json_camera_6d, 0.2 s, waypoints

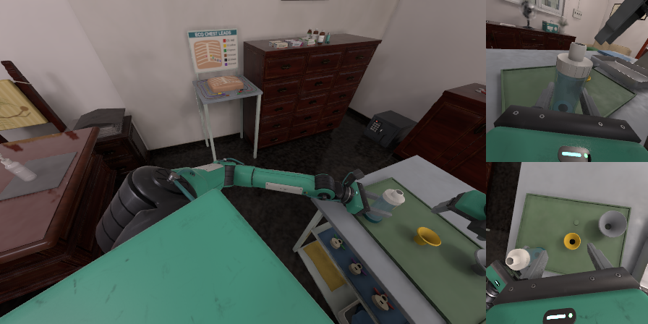R 557 155 416, 34 42 84, 64 56 -54, 80. L 480 153 556, 95 31 -7, -27 68 -69, 51. Base. Camera 581, 0 -70 -71
{"right": {"position": [0.557, 0.155, 0.416], "rotation": [0.691, -0.719, 0.073, 0.635, 0.556, -0.536], "gripper": 0.080}, "left": {"position": [0.480, 0.153, 0.556], "rotation": [0.163, -0.670, -0.724, -0.269, 0.676, -0.686], "gripper": 0.051}, "base": [0.000, 0.000, 0.000]}

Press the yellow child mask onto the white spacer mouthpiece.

{"right": {"position": [0.572, 0.183, 0.427], "rotation": [0.446, -0.895, 0.024, 0.829, 0.403, -0.387], "gripper": 0.080}, "left": {"position": [0.481, 0.154, 0.556], "rotation": [0.163, -0.670, -0.724, -0.269, 0.676, -0.687], "gripper": 0.041}, "base": [0.000, 0.000, 0.000]}
